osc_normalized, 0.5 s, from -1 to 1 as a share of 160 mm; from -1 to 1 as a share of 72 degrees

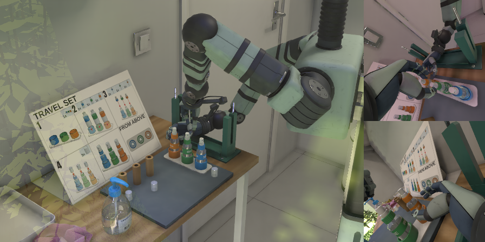R 514 -57 72, -6 100 -4, 100 6 0, 41, tips 13 13 104, 20 66 105, 5 66 105, -8 34 55. L 445 -10 161, 0 1 -100, -57 82 0, 35, tips 13 -15 104, 20 -63 105, 5 -62 105, -8 -34 55. Base. Camera -63 1332 953, 33 -81 -48, -93 -37 0

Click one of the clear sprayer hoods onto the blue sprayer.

[-0.215, -0.184, 0.162, 0.000, 0.000, 0.000, 0.00, 0.000, 0.000, 0.000, 0.000, 0.000, 0.000, 0.000, 0.000, 0.000, 0.000, 0.000, 0.000, -0.538, 0.211, -0.243, -0.005, 0.003, -0.479, 0.13, 0.000, 0.000, 0.000, 0.000, 0.000, 0.000, 0.000, 0.000, 0.000, 0.000, 0.000, 0.000, 0.000, 0.000, 0.000]
